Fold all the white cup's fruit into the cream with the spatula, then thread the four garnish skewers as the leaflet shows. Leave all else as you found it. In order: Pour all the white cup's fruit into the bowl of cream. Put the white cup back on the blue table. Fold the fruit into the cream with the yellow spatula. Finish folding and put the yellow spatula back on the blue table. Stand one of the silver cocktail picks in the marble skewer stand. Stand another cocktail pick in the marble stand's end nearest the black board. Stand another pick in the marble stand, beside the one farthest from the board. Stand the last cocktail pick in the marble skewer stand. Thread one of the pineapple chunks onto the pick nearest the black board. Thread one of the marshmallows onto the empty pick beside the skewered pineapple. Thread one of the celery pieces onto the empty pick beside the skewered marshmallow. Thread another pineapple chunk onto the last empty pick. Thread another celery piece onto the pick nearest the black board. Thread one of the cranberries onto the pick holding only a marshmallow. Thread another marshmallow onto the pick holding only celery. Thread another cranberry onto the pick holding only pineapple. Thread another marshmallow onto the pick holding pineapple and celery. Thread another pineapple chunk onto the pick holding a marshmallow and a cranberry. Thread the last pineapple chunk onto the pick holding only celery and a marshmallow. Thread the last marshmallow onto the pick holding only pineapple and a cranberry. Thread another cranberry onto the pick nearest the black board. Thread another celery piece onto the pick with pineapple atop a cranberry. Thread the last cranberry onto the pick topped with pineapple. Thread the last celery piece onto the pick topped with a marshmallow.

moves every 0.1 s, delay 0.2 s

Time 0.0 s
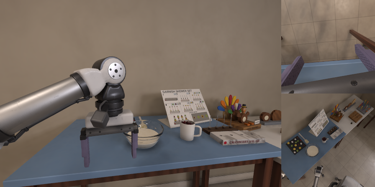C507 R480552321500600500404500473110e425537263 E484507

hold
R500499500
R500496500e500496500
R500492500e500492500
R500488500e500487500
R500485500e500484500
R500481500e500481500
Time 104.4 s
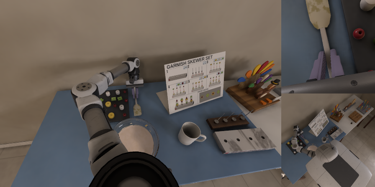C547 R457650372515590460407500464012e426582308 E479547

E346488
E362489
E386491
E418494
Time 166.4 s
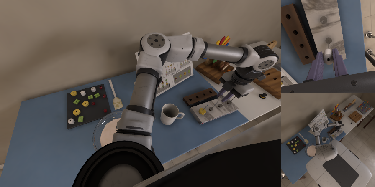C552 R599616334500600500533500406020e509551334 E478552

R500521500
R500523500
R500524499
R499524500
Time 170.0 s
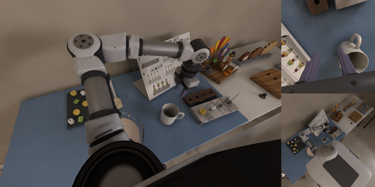C552 R539614342501600501529500404039e453548325 E478552

R436504495499502501500
R436504495
R436504495499502500500
R435504495
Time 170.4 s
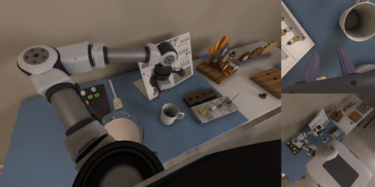C552 R515616340500600500527500404039e430550308 E478552

R435505495500501501500e461512448
R436505495500501501500
R437506493500502500500
R436507492
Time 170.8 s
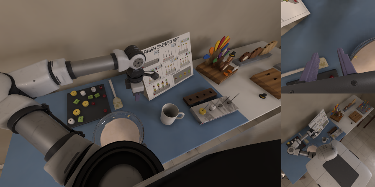C552 R484618338501600501525500403039e413555286 E478552

R437509490499501501500
R437510489499502501500
R438512487
R439514484500501500500
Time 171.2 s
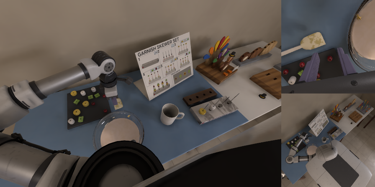C552 R460621334500600500522500403039e405559262 E478552

R440516482500501500500
R442517481500502501500
R447518481
R454516483500501501500
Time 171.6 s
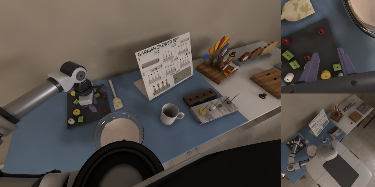C552 R435628327501600500520500402039e403564241 E478552

R465513486500501500500
R477509491e502507487
R488505495e501506493
hold
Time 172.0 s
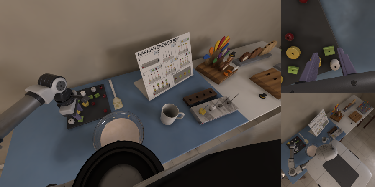C552 R419634320501600500519500402039e404568231 E478552

hold
hold
hold
R500506501
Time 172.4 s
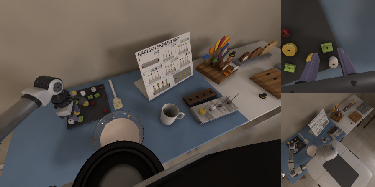C552 R418634320500600500519500402039e404568230 E478552

R499513502
R499520502499500501500
R500524501
R500521500
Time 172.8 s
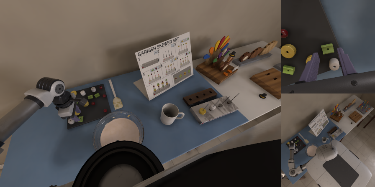C552 R418639321500600500519500402039e404570232 E478552

R500516500
R500509500
hold
hold
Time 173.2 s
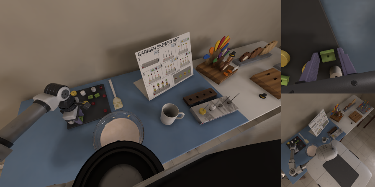C552 R418646321500600500519500402039e404574232 E478552

R500499500500500500497
hold
hold
hold
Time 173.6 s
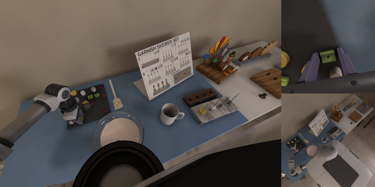C552 R418646321500600500519500402039e404574232 E478552

R500500500500500500497
hold
R500500500500500500497
hold
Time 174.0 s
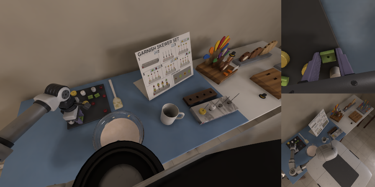C552 R418646321500600500519500402030e404574232 E478552

R500500500500500500497
hold
R500500500500500500497
hold
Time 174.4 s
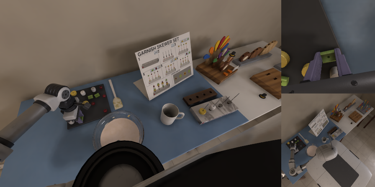C552 R418646321500600500519500402028e404574232 E478552

hold
hold
R500493500
R500485500
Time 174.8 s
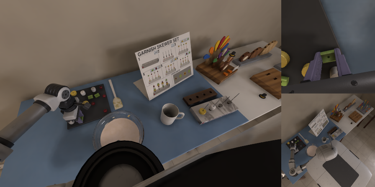C552 R418646321500600500519500402028e404574232 E478552

R503472501
R509464503
R523463508
R538469513500499499500
